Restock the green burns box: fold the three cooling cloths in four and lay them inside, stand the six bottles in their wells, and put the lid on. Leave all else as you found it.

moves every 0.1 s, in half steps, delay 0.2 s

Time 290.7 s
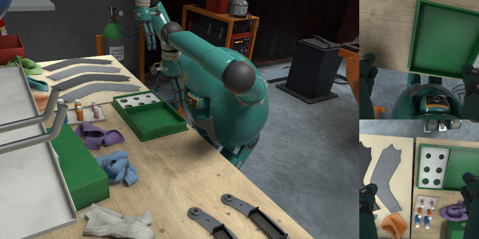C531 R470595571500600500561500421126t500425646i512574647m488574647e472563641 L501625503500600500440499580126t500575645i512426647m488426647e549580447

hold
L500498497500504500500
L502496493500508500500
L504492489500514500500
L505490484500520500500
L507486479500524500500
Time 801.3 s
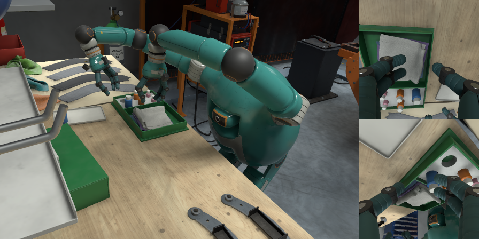C531 R440636534541590485534500594045t500468645i512531647m488531647e462602599 L485626498489599501414491450040t500529645i512472646m488472646e547571449

R442494464508500524500e489484443
R443496466508500524500
R446498466507500522500
R446502466508500519500
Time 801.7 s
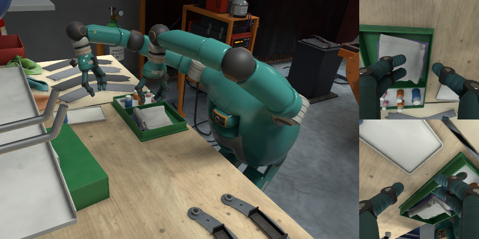C531 R427634527526596491534500594047t500467645i512531647m488531647e459600586 L485626498489599501414491450040t500529645i512472646m488472646e547571449

R446504466506500518500
R447504465506498518500
R447506465508498519500
R449508466508500519500
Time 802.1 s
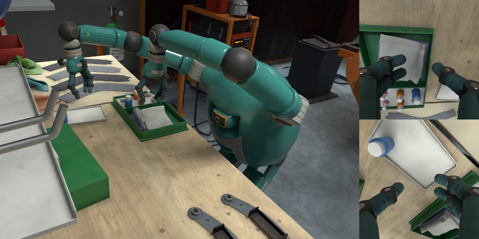C531 R415634519512599496534500594047t500467645i512531647m488532647e458599573 L485626498489599501414491450040t500529645i512472646m488472646e547571449

R453510468506500518500
R457508470505500516500
R466508476503500513500
R477506483503500510500
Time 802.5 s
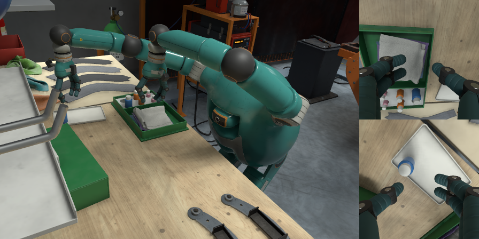C531 R404636512499600501534500594047t500467645i512531647m488532647e458598559 L485626498489599501414491450040t500529645i512472646m488472646e547571449

R488504491
hold
hold
R500504500
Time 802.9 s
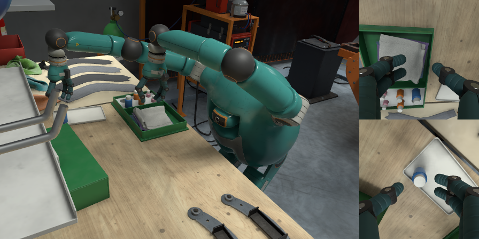C531 R398637508492600503534500594047t500467645i512531647m488532647e460599551 L485626498489599501414491450040t500529645i512472646m488472646e547571449

R500508500
R500512500
R500516500i500499500m500499500
R500518500t500501500
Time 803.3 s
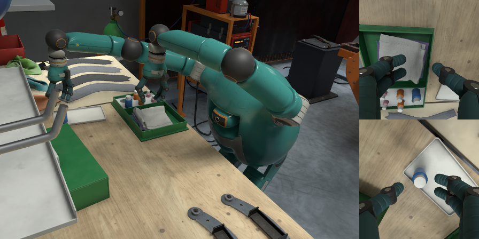C531 R398638508492600503534500594047t500467645i512531647m488532647e460599551 L485626498489599501414491450040t500529645i512472646m488472646e547571449

R503520500
R503522500t500504499i500496499m500497499
R500522500t500502500i500499500m500499500
R500520500t500503499i500497499m500497499
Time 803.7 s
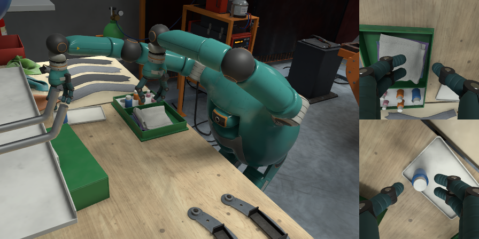C531 R398642508492600503534500594046t500468645i512531647m488531647e459601554 L485626498489599501414491450040t500529645i512472646m488472646e547571449

R500520500t500499501i500499500m500500501
R500520500t500500501i500501500
R502518499i500501500
R500512500
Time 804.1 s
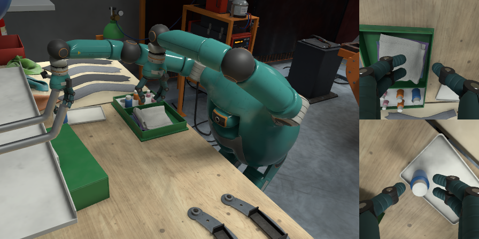C531 R399646508492600503534500594041t500470645i512528646m488529646e458603555 L485626498489599501414491450040t500529645i512472646m488472646e547571449

R500508500m500500499
R500506500
hold
hold
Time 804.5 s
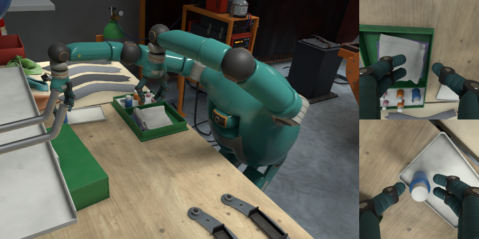C531 R399649508492600503534500594042t500470646i512529646m488530647e457605556 L485626498489599501414491450040t500529645i512472646m488472646e547571449

hold
Rt500502499
Rt500505499i500497500m500497500
Rt500504500
Rt500500501i500499500m500499500
Rt500504499i500497499m500497499
Rt500501500i500498500m500498500
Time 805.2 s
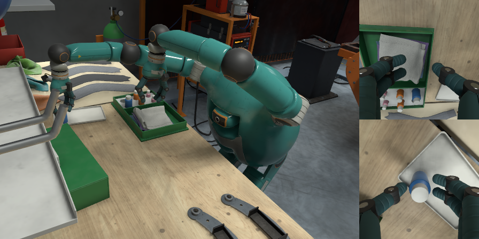C531 R399650508492600503534500594036t500474645i512527646m488527646e457605556 L485626498489599501414491450040t500529645i512472646m488472646e547571449

Rt500505500i500496501m500496501
Ri500497501m500497501
Ri500496500m500496500
Rt500502499i500498499m500498499
Rt500506498i500495499m500495499
Rt500511497i500492498m500492498
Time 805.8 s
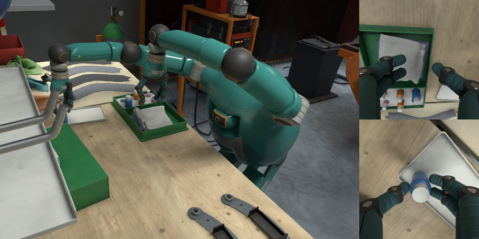C531 R399650508492600503534500594028t500478646i512523647m488523647e457605556 L485626498489599501414491450040t500529645i512472646m488472646e547571449

Rt500512497i500491498m500491498
Rm500491498
Rt500511496m500490497
Ri500491497
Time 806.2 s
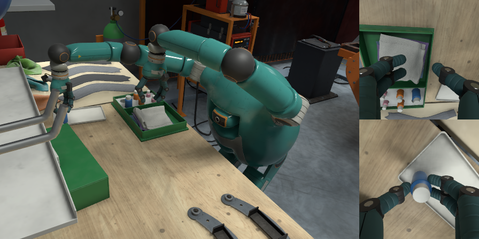C531 R399650508492600503534500594024t500480645i512521646m488522646e457605556 L485626498489599501414491450040t500529645i512472646m488472646e547571449

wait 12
R500494500
R500490500
R500488500
R500488500
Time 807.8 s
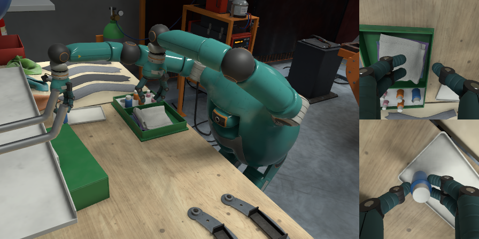C531 R398649508492600503534500594023t500480645i512520646m488522646e457605556 L485626498489599501414491450040t500529645i512472646m488472646e547572449

R500486500
R500486500
hold
hold
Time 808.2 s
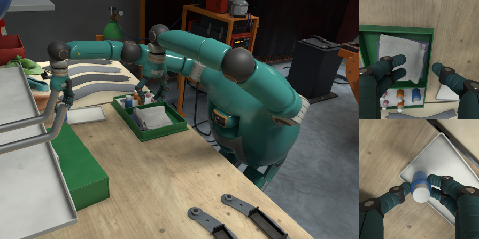C531 R399647508492600503534500594023t500480645i512520646m488522646e458603556 L485626498489599501414491450040t500529645i512472646m488472646e547571449

hold
R506496505
R516490511
R525484519
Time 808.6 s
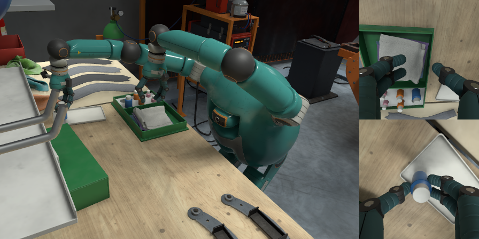C531 R399646508492600503534500594023t500480645i512520646m488522646e458603556 L485626498489599501414491450040t500529645i512472646m488472646e547572449

R533480523
R538482526
R542484528
R546488533
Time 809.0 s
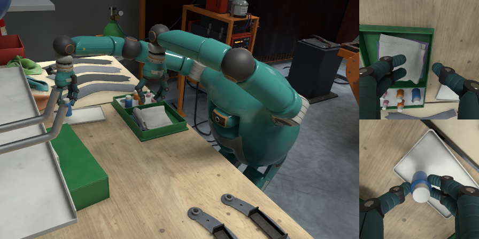C531 R403643512491600503534500594023t500480645i512520646m488522646e457601564 L485626498489599501414491450040t500529645i512472646m488472646e547572449

R544490534
R544490534
R544490534500500497500
R544492534e512488549
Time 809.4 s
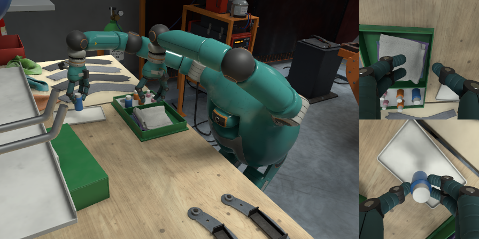C531 R413640519491600503534500594023t500480645i512520646m488522646e458600578 L485626498489599501414491450040t500529645i512472646m488472646e547572449

R546494533503500498500
R544494534
R545496536
R545496536
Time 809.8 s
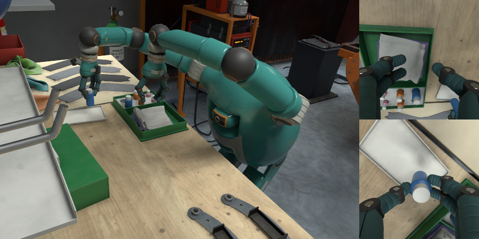C531 R422638526491600504534499594023t500480645i512520646m488522646e460597589 L485626498489599501414491450040t500529645i512472646m488472646e547571449

R547498534
R547498532
R546500533
R546502533
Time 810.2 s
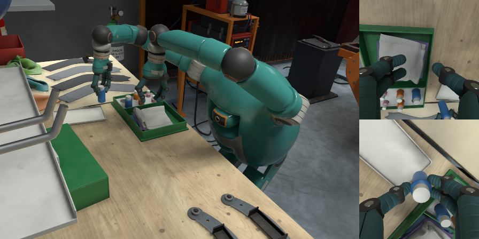C531 R432637534491600504534499594023t500480645i512520646m488522646e464597599 L485626498489599501414491450040t500529645i512472646m488472646e547571449

R546500533500502497500
R547502534
R547504534
R539510528
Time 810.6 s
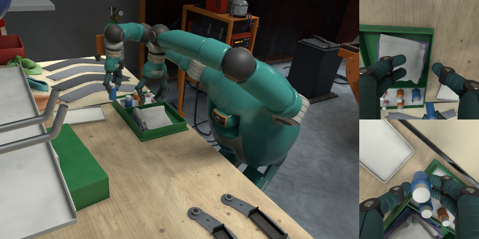C531 R442637542492600505534499594023t500480645i512520646m488522646e468597609 L485626498489599501414491450040t500529645i512472646m488472646e547571449

R530516520
R519522511
R508522507
R502514503
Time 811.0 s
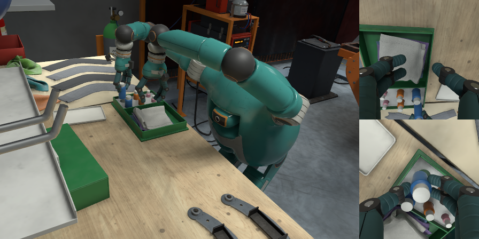C531 R451640548492600505534498594023t500480645i512520646m488522646e473597616 L485626498489599501414491450040t500529645i512472646m488472646e547571449

hold
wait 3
R498500501
hold
R498502501
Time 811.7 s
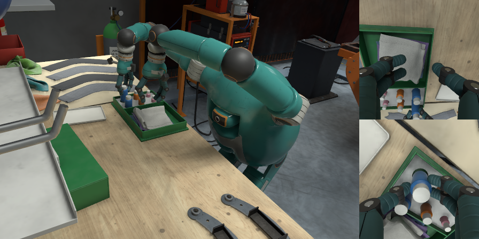C531 R452643549492600505534498594023t500480645i512520646m488521646e474597618 L485626498489599501414491450040t500529645i512472646m488472646e547571449

R498502501
R498502501
R500504500
R500506500
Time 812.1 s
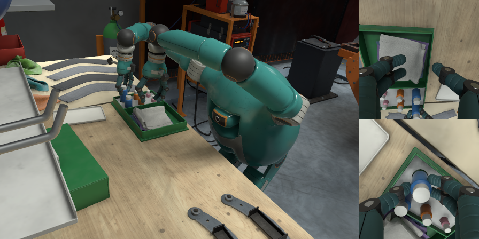C531 R452643549492600505534498594023t500480645i512520646m488521646e474597618 L485626498489599501414491450040t500529645i512472646m488472646e547571449

R500506500
R500506500
R500508500
R500510500
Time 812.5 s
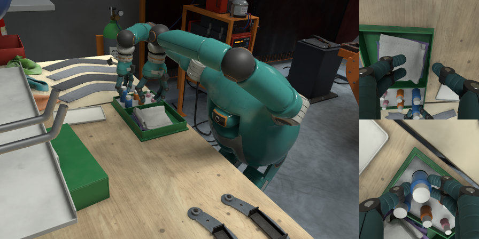C531 R451644549492600505534498594023t500480645i512520646m488521646e474598618 L485626498489599501414491450040t500529645i512472646m488472646e547571449

R500512500
R500512500
R500510500
R500510500
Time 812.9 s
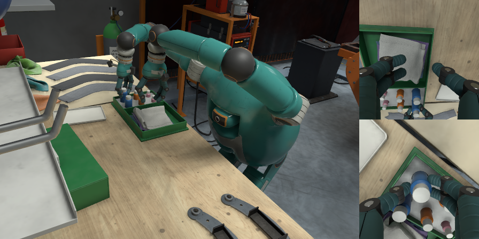C531 R451647549492600505534498594023t500480645i512520646m488521646e474598618 L485626498489599501414491450040t500529645i512472646m488472646e547571449

R500510500
R500512500
R500512500
R500498500
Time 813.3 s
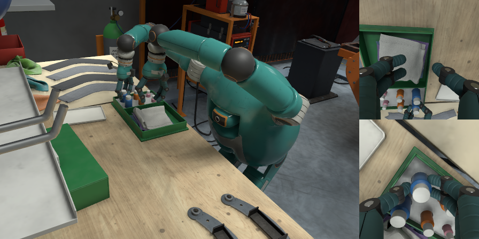C531 R451649549492600505534498594023t500480645i512520646m488521646e474598618 L485626498489599501414491450040t500529645i512472646m488472646e547571449

hold
hold
hold
hold
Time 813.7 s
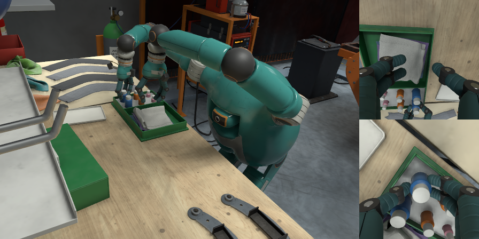C531 R451649549492600505534498594023t500480645i512520646m488521646e474598618 L485626498489599501414491450040t500529645i512472646m488472646e547571449

hold
R500500500t500505499i500496499m500495499
Rt500499500i500499500m500499500
Rt500499500i500502500m500502500
Rt500498500i500503500m500503500
Rt500497500i500504500m500504500
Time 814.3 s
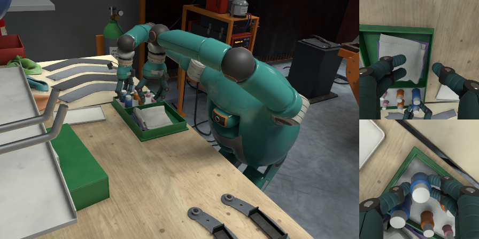C531 R451649549492600505534498594025t500479645i512520646m488522646e474598618 L485626498489599501414491450040t500529645i512472646m488472646e547571449

Rt500493500i500506500m500506500
Rm500504500
hold
hold
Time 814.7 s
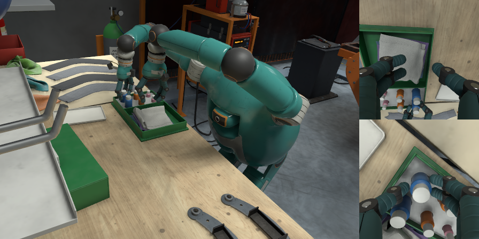C531 R451649549492600505534498594032t500475645i512524646m488526646e474598618 L485626498489599501414491450040t500529645i512472646m488472646e547571449

hold
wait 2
R500490500 L502500496
R500478500 L503500490t500502500i500498500m500498500
R499464498 L505500481
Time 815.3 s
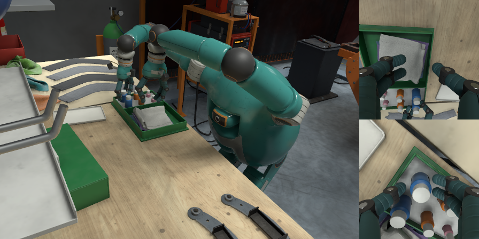C531 R451649549492600505534498594039t500471645i512528646m488528646e474598618 L485626498489599501414491450040t500529645i512472646m488472646e547571449

R499454498 L511500471t500504500i500496500m500496500
R495448496500502500500 L513500457502500499500t500505500i500495500m500495500
R489448493500506500500t500499500i500501500m500501500 L515502448504502499500t500504500
R484456489500514500500 L515504441508506501500t500507500i500493500m500493500
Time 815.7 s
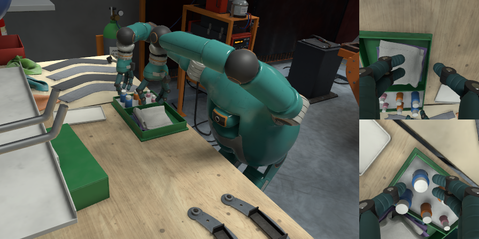C531 R451639549492600505535498594040t500471645i512528646m488528646e474597617 L487626492489599501414491450046t500532645i512469646m488469646e550571443

R482464486500522500500t500498500i500502500m500502500 L513504439513508500500t500504500i500496500m500496500
R476470486497526500500 L512506437514508499500t500508500i500492500m500491500
R473472485497526500500t500498500i500502500m500502500 L512508437514510499500t500503500i500496500m500496500
R472476484498526501500 L511510439514510499500t500509500i500491500m500491500
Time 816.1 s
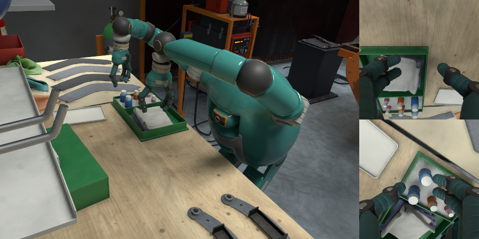C531 R448631547493600505546499589042t500470645i512529646m488529646e471596613 L490626481489599509412494453057t500538645i512464646m488464646e555574433

R471480482498526501500 L511510439514508499500t500503500i500496500m500497500
R471482485498526501500t500499500m500501500 L511512439514508502500t500509500i500491500m500491500
R473484485497524502500t500499500i500501500 L509510440514508502500t500503500i500497500m500496500
R475486487495524504500 L509510443512508503500t500508500i500493500m500492500
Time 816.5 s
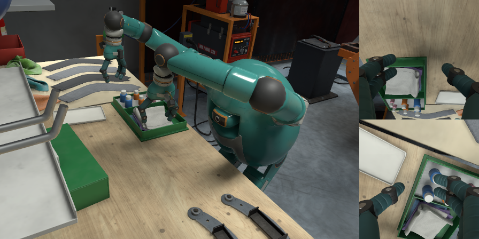C531 R442626543494600504563500578045t500468645i512530646m488531646e468596607 L493628467490597520409499459070t500544646i512457647m488457646e562580421

R475486487495526504500 L509510443512506503500t500504500i500497500m500497500
R475486487495526504500e495490484 L509510443514506505500t500507500i500493500m500494500e532522470
R473488485495524504500t500499500i500501500m500501500 L507510441514506505500t500503500i500497500m500497500e530520474
R473488485495524504500 L509512443514506505500t500505500i500494500m500494500
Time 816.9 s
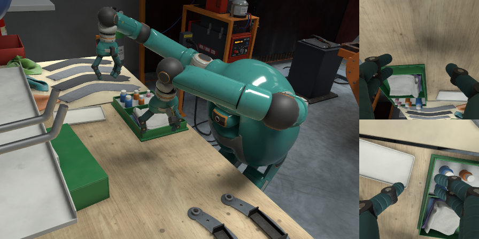C531 R436622540493600502576504564046t500468645i512531646m488531646e466595602 L495631455489594531407501464084t500551646i512451647m488450647e570587413

R473490485495526504500 L507512444514506505500t500502500i500498500m500498500
R475490487494526505500m500501500 L506510445514508505500t500505500i500494500m500494500
R475490487494524505500 L506512445512508503500t500502500i500497500m500498500
R473492485495524504500 L507514447512506503500t500506500i500494500m500494500
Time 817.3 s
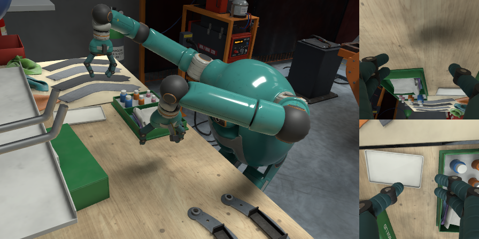C531 R430620536491600500587508548047t500467645i512532646m488532646e464594598 L496633442487590541405500469093t500555646i512446647m488446647e576592407

R473494485495526504500t500499500i500501500m500501500 L507514447514506505500t500503500i500497500m500497500
R476496486495524504500 L505512451512506503500t500505500i500495500m500495500
R479496489495520504500 L503510458510506503500i500497500
R483498491497516502500 L501508469508504501500t500503500i500497500m500497500
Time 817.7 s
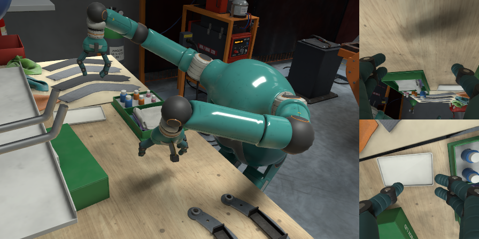C531 R425618533488599498595512530048t500467645i512532646m488532646e463594594 L498635431486585551403500474102t500560646i512441647m488441647e579598404

R488500494498512501500 L501506479507502502500m500498500
R493500498 L501504489
Lt500501500
L500500500
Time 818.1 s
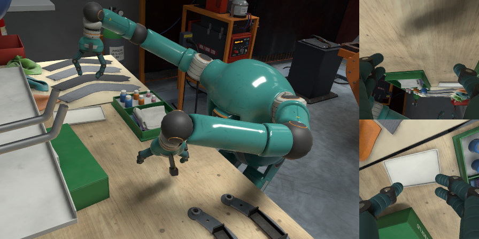C531 R421618531487599497597514519049t500466645i512532646m488533646e462593591 L498637425486582556403500477109t500564646i512438647m488438647e579602403

hold
B500500501
B502501508
B504504522
B507507538
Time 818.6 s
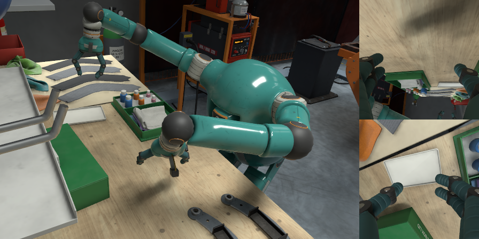C531 R421618530486599497597514520049t500466645i512532646m488533646e462593590 L499637424486582556403500476110t500564646i512438647m488437647e580602403

B509510552
B511511561
B512512567
B512513569
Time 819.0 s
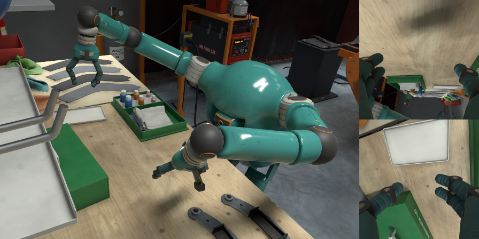C531 R423618505487599496594514532049t500466645i512532646m488533646e457593574 L513637409479582553407500464110t500565646i512438647m488437647e593602399

B511513567
B510511560
B509509551
B507506538
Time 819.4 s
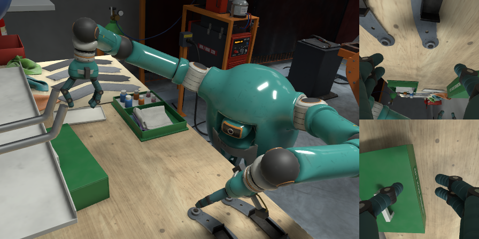C531 R433618464488599493585514551049t500466645i512532646m488533646e451593538 L541637388468582548416500446110t500565646i512438647m488437647e621602395

B504504523
hold
hold
hold
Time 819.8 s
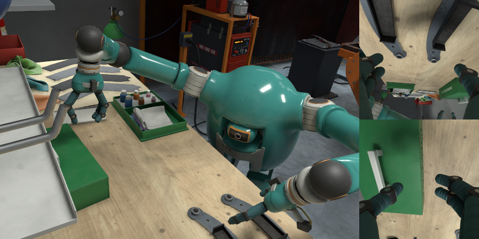C531 R440618445489599492580514559049t500466645i512532646m488533646e452593517 L555637381464582545422500438110t500564646i512438647m488437647e637602396

hold
hold
hold
hold
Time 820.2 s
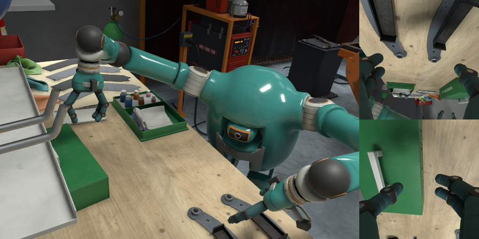C531 R440618446489599492580514559049t500466645i512532646m488533646e452593517 L555637381464582545422500438110t500565646i512438647m488437647e637602396

R492500496
R484500489
R475502481
R470504478
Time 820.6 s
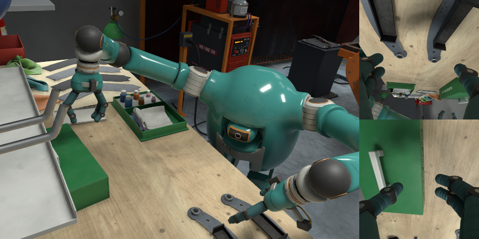C531 R439618445489599492580514559049t500466645i512532646m488533646e452593517 L555637381464582545422500438110t500564646i512438647m488437647e637602396

R465508474
R461510472
R461510472
R462512474498502501500
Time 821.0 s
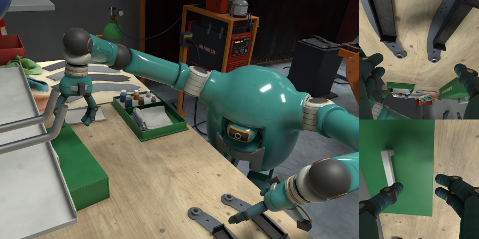C531 R432619440490599492580513559049t500466645i512532646m488533646e453594511 L555637381464582545422500438110t500565646i512438647m488437647e637602396

R463514475t500504500i500498500m500497500
R465518474t500503500
R469520476t500503500
R474520480i500498500m500498500
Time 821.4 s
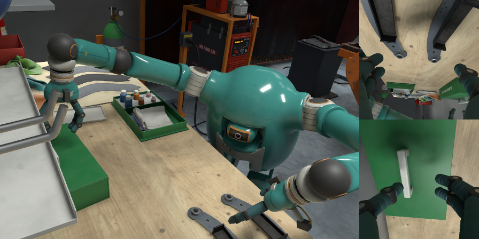C531 R424622434490599492580513558047t500468645i512532646m488532646e455594503 L555637381464582545422500438110t500565646i512438647m488437647e637602396

R479518486500500503500t500503500i500498500m500498500
R484514489t500501500m500499500
Rt500504499i500497500m500497500
R499502498t500499500i500499500m500500501
